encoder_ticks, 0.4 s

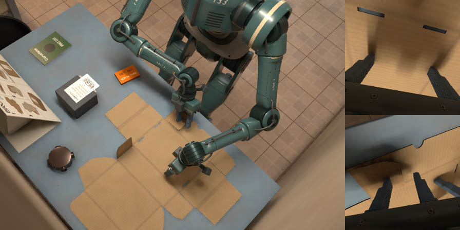R joints 51 -1 -95 96 29 -76 106, 328 154 32, 32 29 -90, 4 95 32, 42. L joints 28 33 -29 85 52 -93 -71, 469 249 16, -1 -21 -98, 100 -6 0, 104. Torso joints 434. Base. Camera 912 446 1359, -39 -23 -89, -66 75 9
2626,2041,968,3135,2380,1187,3254,42,2361,2419,1723,3014,2638,994,1235,104,434,0,0,2048

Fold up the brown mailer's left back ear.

2784,2054,951,3071,2640,1294,2784,101,2363,2425,1730,3036,2643,974,1263,90,432,0,0,2048
